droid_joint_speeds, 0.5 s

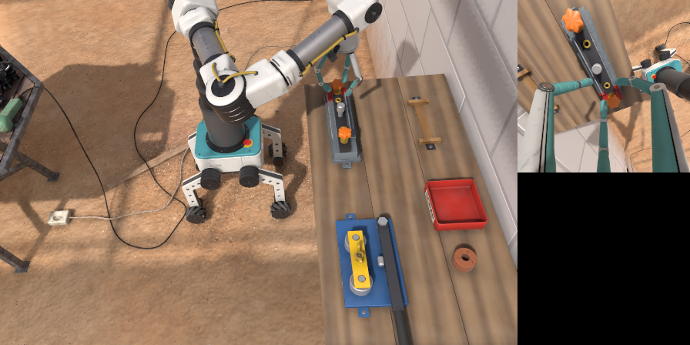R joints 63 75 -45 108 -92 108 86, 433 -370 982, 0 1 -100, -57 82 1, 50, tips 0 -31 199, 27 15 199, -27 15 199. Torso joints 323. Base. Camera 294 -1316 1865, -8 60 -80, 99 0 -11

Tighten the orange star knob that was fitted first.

[-0.04, 0.11, 0.03, -0.08, 0.00, -0.04, -1.99, 0.72, 0.000, 0.000, 0.000, 0.000, 0.000, 0.000, 0.000, 0.000, 0.000, 0.000, 0.000, 0.000, 0.000]
